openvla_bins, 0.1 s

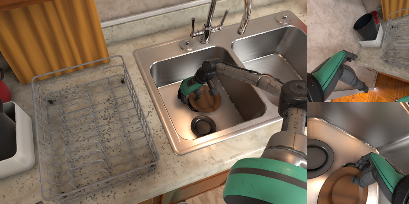R 173 -11 1053, 25 49 84, -97 19 17, 34, tips 15 23 125, 21 71 125, 4 72 125, -12 72 122, -27 74 109. L -251 253 388, 1 52 85, 90 36 -23, 96, tips 15 12 123, 21 -106 124, 4 -106 125, -13 -107 122, -28 -104 102. Camera 914, -1 -52 -85

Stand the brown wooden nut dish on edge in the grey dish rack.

128 128 128 128 128 128 28 129 135 126 128 124 127 128 125 128 128 128 128 128 128 128 128 128 128 128 128 128 255 128 128 128 128 128 128 128 128 128 128 128 128 128 128 128
